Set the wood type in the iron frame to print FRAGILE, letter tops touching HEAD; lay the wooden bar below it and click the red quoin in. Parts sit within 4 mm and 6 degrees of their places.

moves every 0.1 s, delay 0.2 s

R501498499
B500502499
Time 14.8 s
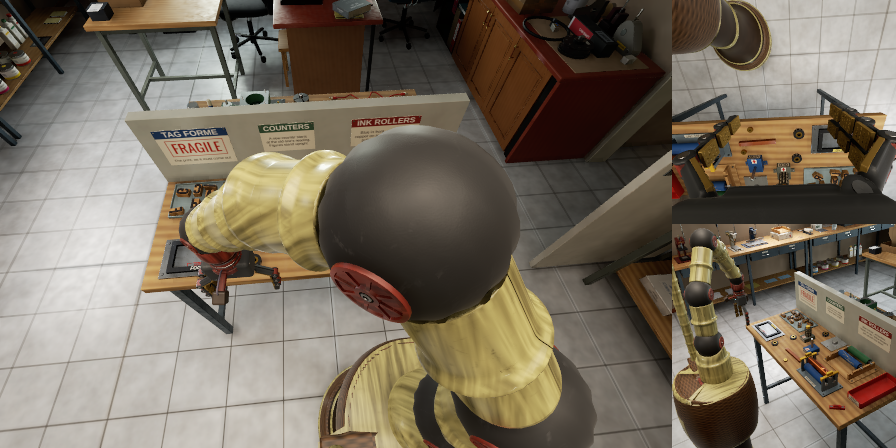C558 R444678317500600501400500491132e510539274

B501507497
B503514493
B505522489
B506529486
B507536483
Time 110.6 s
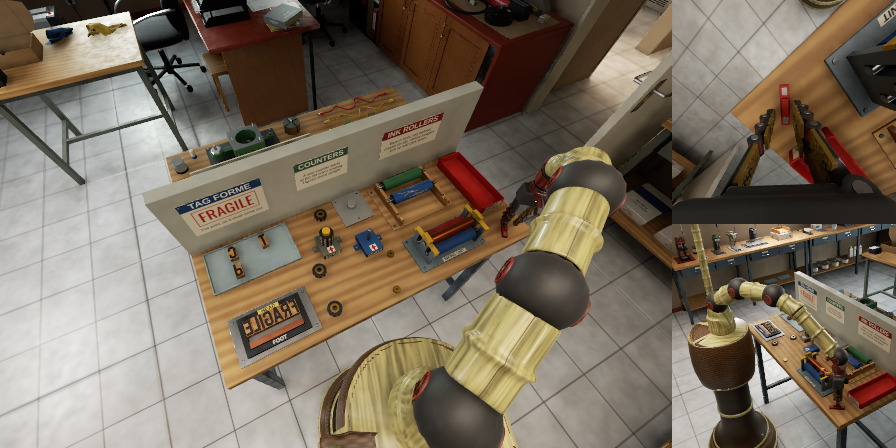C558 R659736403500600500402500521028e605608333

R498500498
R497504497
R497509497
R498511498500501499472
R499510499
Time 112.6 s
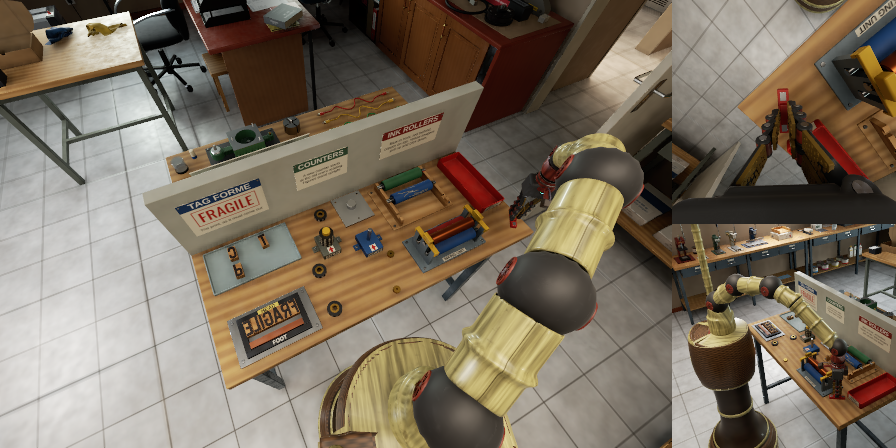C558 R657721402500600500402500521011e603598331

R458468479499505500500
R447480474499506501500
R441492470499507501500
R439496469499508501500
R439498468499508501500
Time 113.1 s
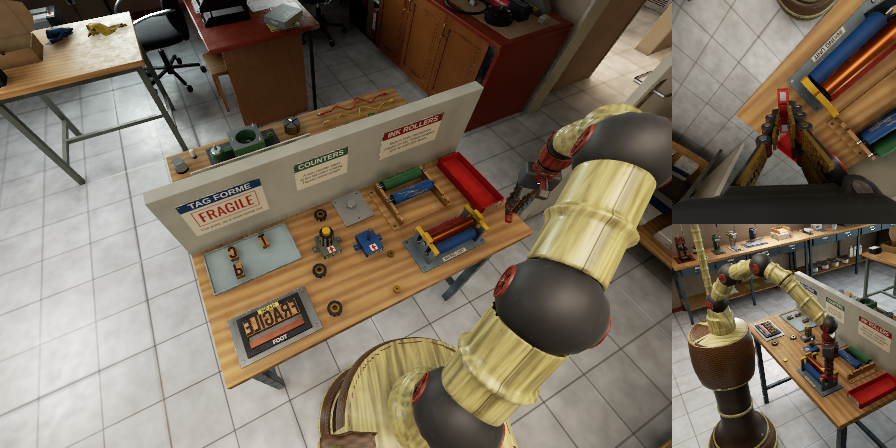C558 R638703393501600501404501529011e591575322

R439498468499508501500
R438498468499508501500
R438498468500508501500
R438498468500508501500
R439498468499507501500
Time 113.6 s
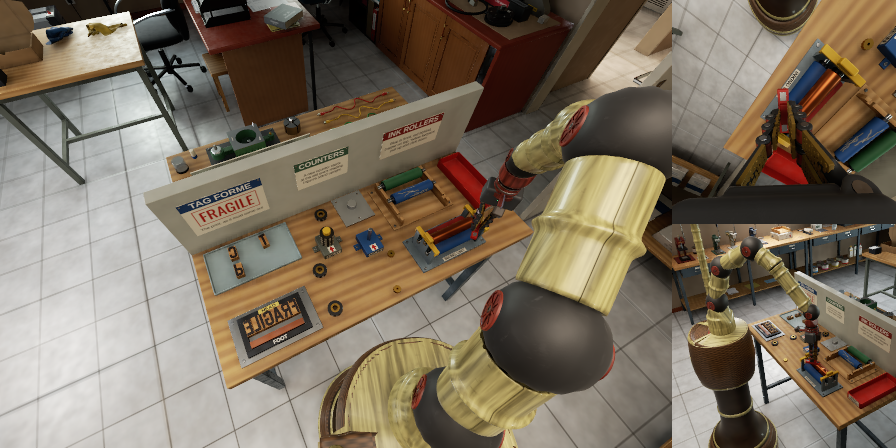C558 R607703377501600500410501543011e575560312

R439498469499507501500
R439498469499508501500
R438499468500508501500
R438498469500508501500
R438498469500508501500
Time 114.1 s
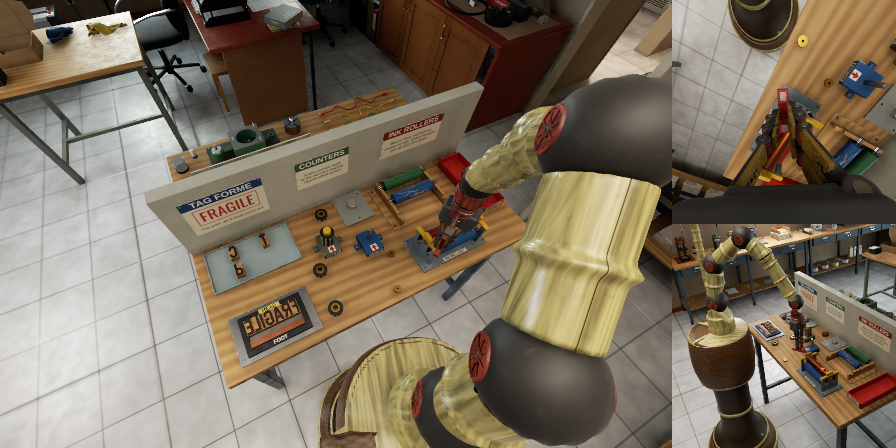C558 R575703361501600500416501555011e559550302

R439499469499507501500
R439502469499507501500
R440504469499508501500
R440508469500508502500
R440512469500508502500
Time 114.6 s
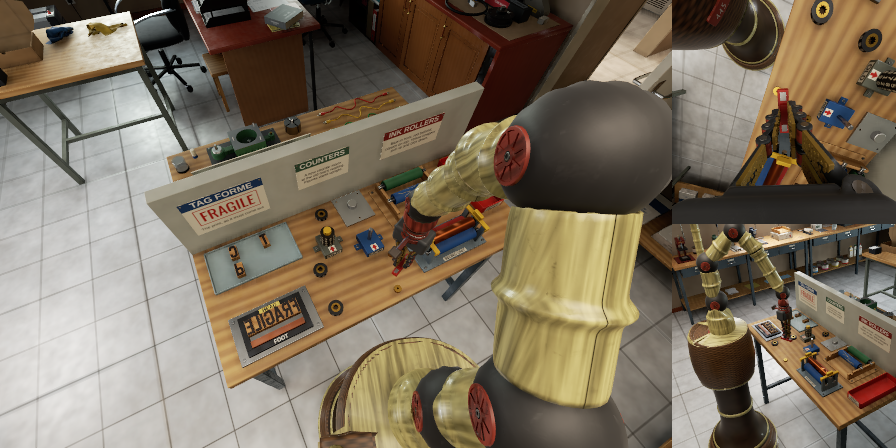C558 R543703346502600500425501566011e545545293

R440515468500508502500
R439516469500508501500
R439517469499507501500
R440518469499507502500
R440518469500508502500
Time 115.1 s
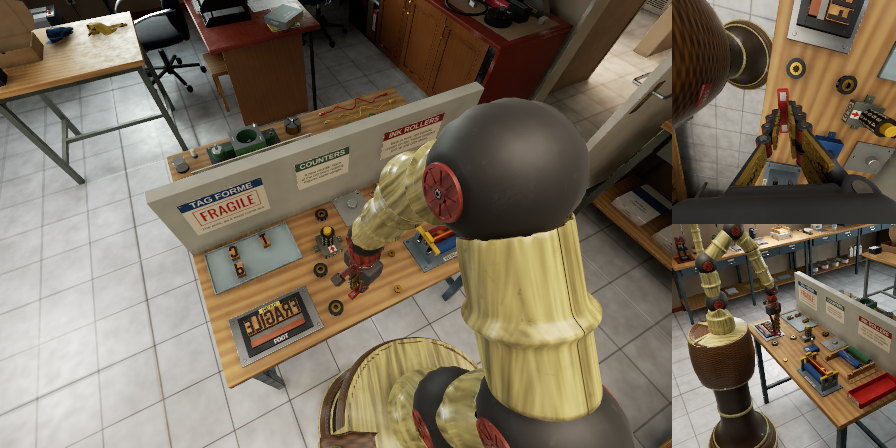C558 R512711330502600500435501576011e529546290

R440517468500508502500
R439517469500508502500
R440517469499508502500
R441518470499507502500
R444518472499507502500
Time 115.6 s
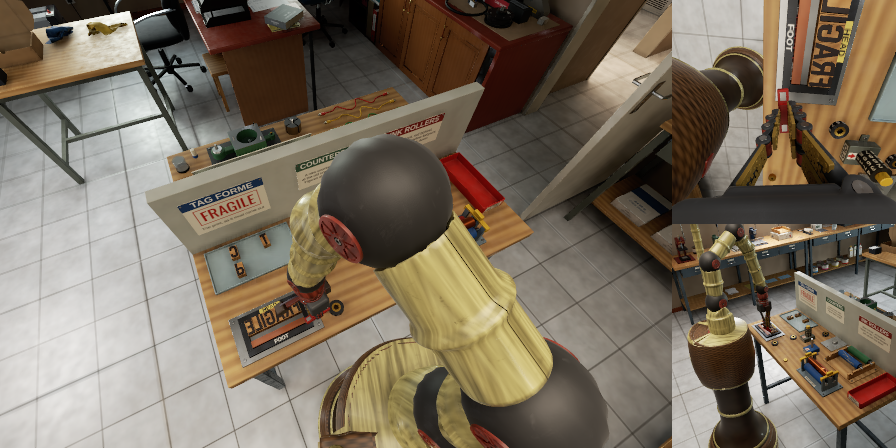C558 R480721314502600501446500584011e508553288

R454517476499506502500
R466517482499504502500
R481515489500503501500
R492513495
R498508499
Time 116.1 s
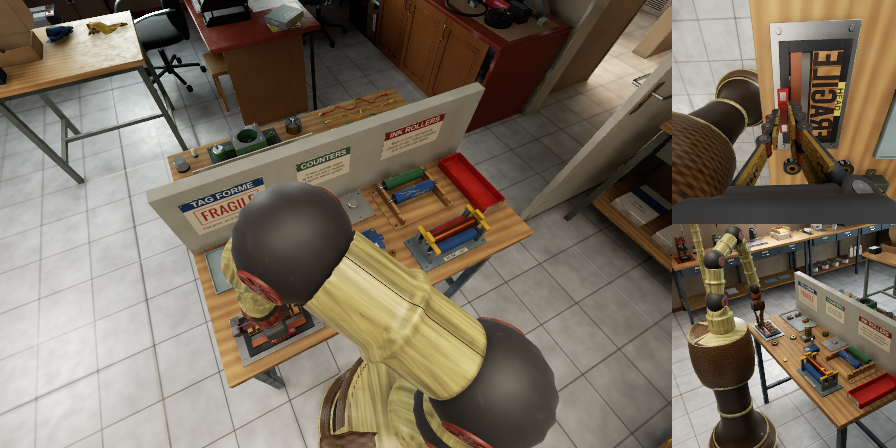C558 R457731302501600500455501589011e490563284

R501505500
R500501500500500501500
hold
hold
hold
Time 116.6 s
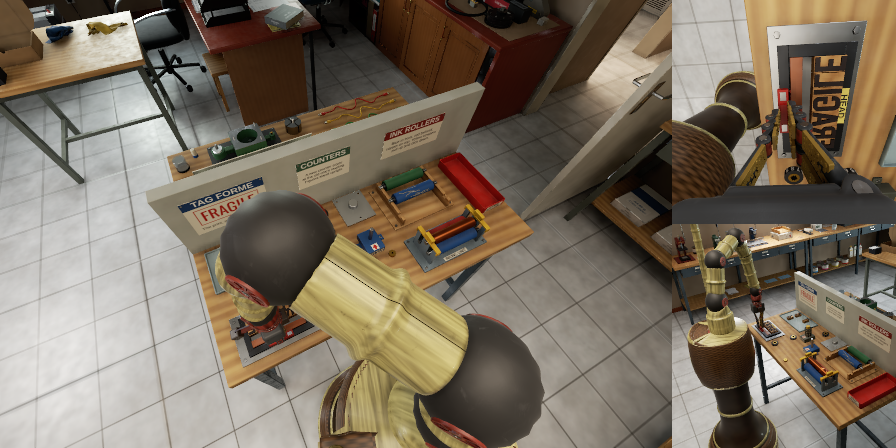C558 R456735301500600500456500590011e486567285

hold
hold
R503498500
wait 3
R502502498
R502505498
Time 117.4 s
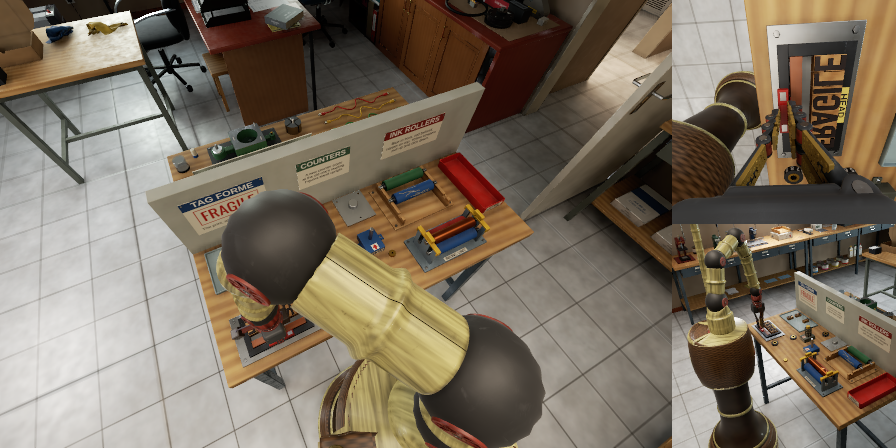C558 R456735302500600500456500590011e486567285

R502506499
R501504500
R500501502
R498499504
R497499506
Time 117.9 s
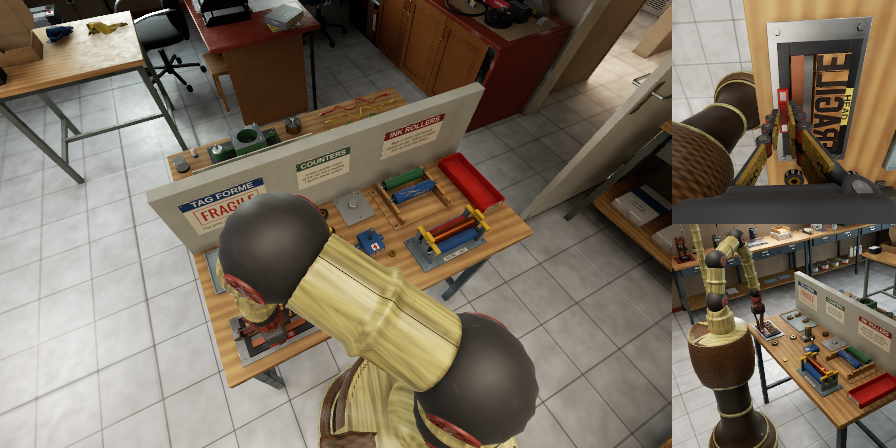C558 R456737302500600500456500590011e484569286

R497499507
R498499507
R498499507
R498499505
R499499503
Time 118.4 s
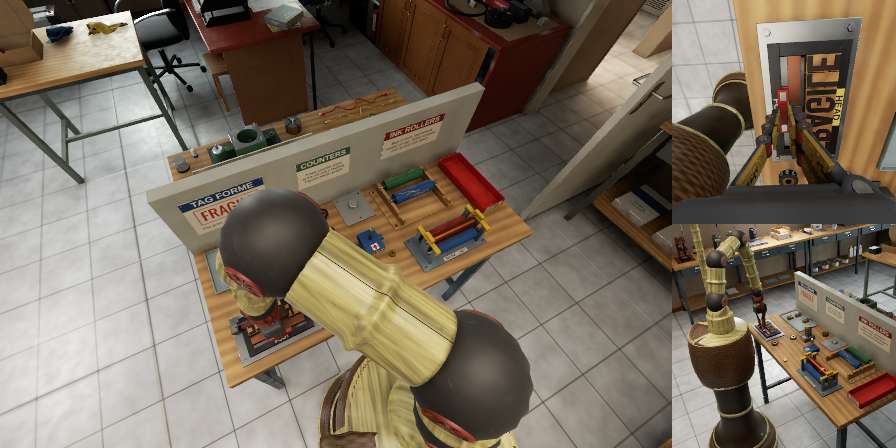C558 R454737305500600499456501590011e484569288

R500498501
hold
hold
hold
hold
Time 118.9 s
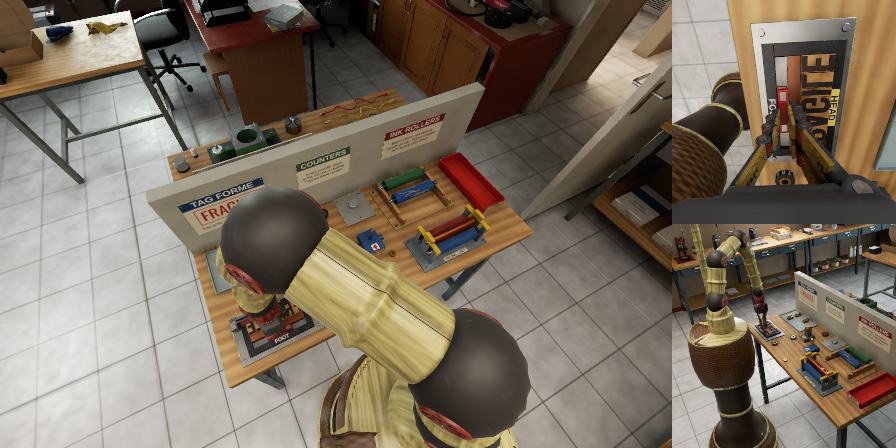C558 R454737307500600500455500590011e484570289

R501499499
R500500499
R500501498
R501502498
R502503499
R502504499
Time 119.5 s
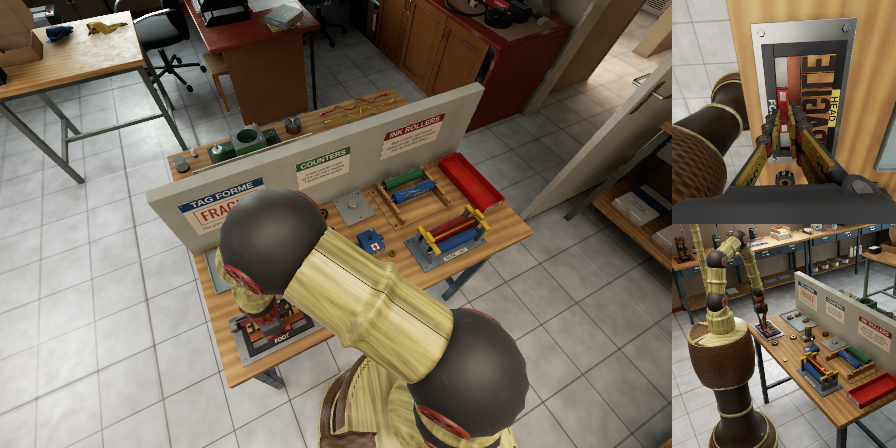C558 R453738307500600500456500590011e483570289

R501505499
R501506498
R501507498
R501509499
hold
